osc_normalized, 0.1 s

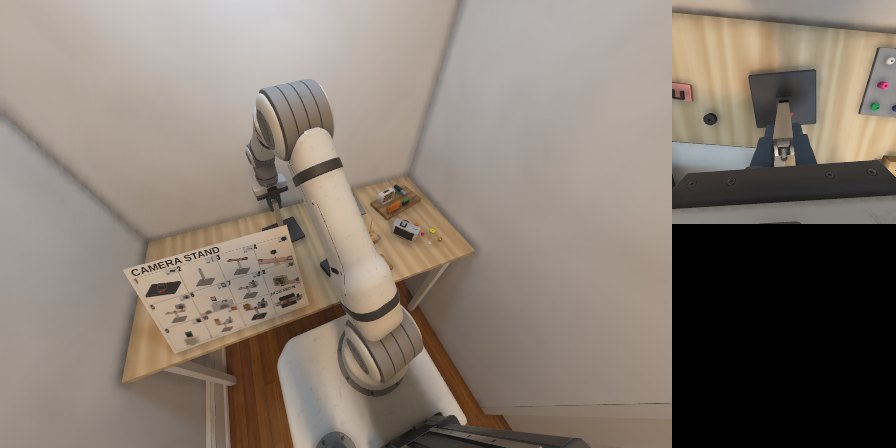R 625 105 172, 1 1 -100, 14 -99 -1, 20. Base. Camera -5 120 774, 59 -25 -77, -38 -92 0

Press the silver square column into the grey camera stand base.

[-0.001, 0.002, -0.031, 0.000, 0.000, 0.000, 1.00, 0.000, 0.000, 0.000]
